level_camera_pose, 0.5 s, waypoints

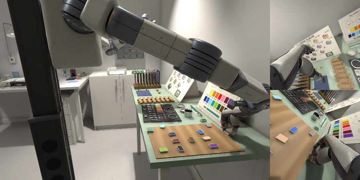R 402 381 619, 0 100 0, -20 0 98, 15, tips 15 25 125, 15 68 126, 6 43 74, -10 40 66, -21 39 60. L 169 50 1106, 0 100 0, -94 0 -34, 96, tips 15 12 123, 21 -106 124, 4 -106 125, -13 -107 122, -28 -104 102. Base. Camera 398, -1 28 96, 100 3 0
R600595405500600500480500598015t500500500i500500500m500500500r500500500l500500500 L542513527500600500406500466096t500500500i500500500m500500500r500500500l500500500 B500500500

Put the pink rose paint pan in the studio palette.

R599591406501600500488500599000t501510497i501494497m500500495r500500495l501501496
